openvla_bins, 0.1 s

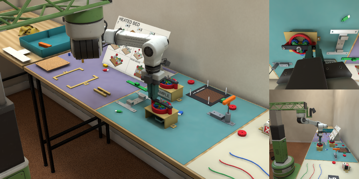R 83 26 1698, 3 88 47, -80 -26 54, 13. Base. Camera 934, -3 -88 -47

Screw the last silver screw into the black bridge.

128 128 128 127 91 109 36 128 128 128
